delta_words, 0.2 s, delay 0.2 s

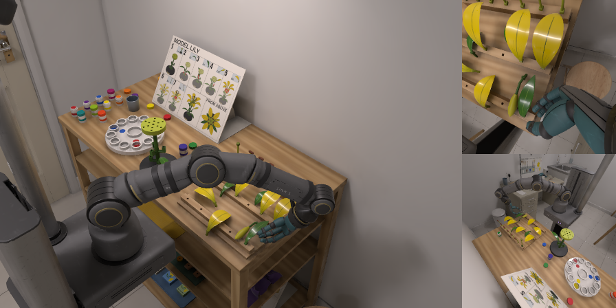R 89 954 784, -93 34 -16, 29 91 28, 18, tips 13 24 104, 18 55 105, 3 55 105. Base. Camera 1022, 0 64 77, 100 0 0

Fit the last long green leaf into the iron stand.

R left 24 down 15 away 9 tipaway 0t500500500i500500500m500500500 B500500500
